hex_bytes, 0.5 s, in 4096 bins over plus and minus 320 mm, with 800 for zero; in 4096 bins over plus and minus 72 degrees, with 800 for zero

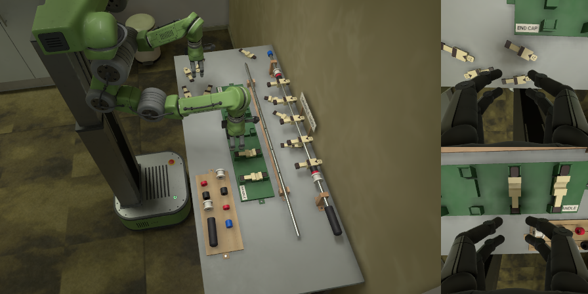R 45 1096 783, -1 100 -1, 17 0 -99, 38, tips 18 -27 146, 18 27 146, -18 27 146, -18 -27 147. L -123 1091 1192, 0 100 0, 17 0 -99, 42, tips 18 29 147, 18 -29 147, -18 -29 147, -18 29 147. Base. Camera 1231, -1 82 57, 100 1 0

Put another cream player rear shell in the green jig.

804800802800800800B38800800800800800800800800800800800800805801801800800800A8B800800800800800800800800800800800800A6880D800
